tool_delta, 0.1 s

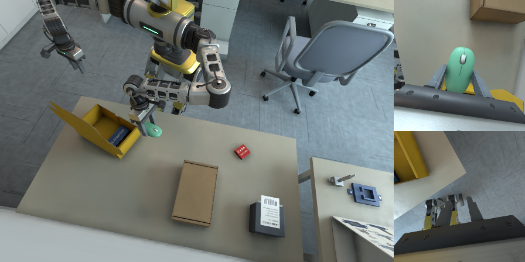R -475 732 689, 0 100 0, -87 0 49, 35. L -133 763 413, 16 95 -27, -40 -19 -90, 57. Base. Camera 916, 8 88 47, 100 -9 0

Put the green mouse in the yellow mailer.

R500500500500500500500 L451513489497499502496 B500500500
